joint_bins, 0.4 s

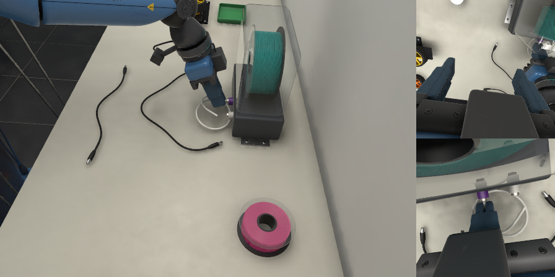R joints -30 18 60 -14 -58 35, 555 11 835, 39 0 -92, 0 -100 0, 3. L joints -4 22 92 0 -115 4, 555 184 1034, 0 0 -100, 0 -100 0, 94. Torso joints 816. Camera 546 -535 1297, -1 68 -73, 100 6 5

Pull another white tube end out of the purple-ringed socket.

125 120 140 127 123 130 0 128 128 128 128 128 128 255 128
